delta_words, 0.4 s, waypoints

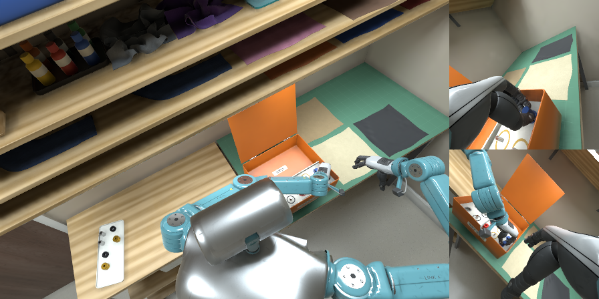R 396 915 427, 0 100 0, -55 0 83, 96, tips 15 -12 123, 21 106 124, 4 106 125. L 290 1097 523, 18 98 10, -27 15 -95, 9, tips 15 -33 124, 21 -58 125, 4 -57 125. Base. Camera 1178, -13 83 55, 99 16 0

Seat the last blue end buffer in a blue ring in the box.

R right 0 tipaway 0 L left 1 tipaway 0 close 9t503481493i500512495m500506498 B500500500
